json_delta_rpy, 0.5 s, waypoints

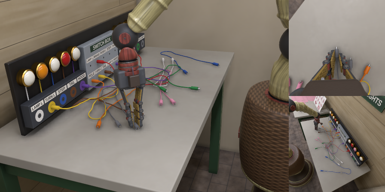R 516 323 822, -9 10 -99, 71 70 0, 12. Base. Camera 127 1161 1331, 35 -84 -42, -93 -37 -4

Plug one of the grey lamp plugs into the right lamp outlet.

{"arm": {"position": {"x": 18.3, "y": -30.4, "z": 56.9}, "rotation": {"roll": 0.2, "pitch": 0.1, "yaw": -10.8}, "grip": 0.05}, "base": {"forward": 0.1, "left": 0.0, "turn_left": 0.0}}
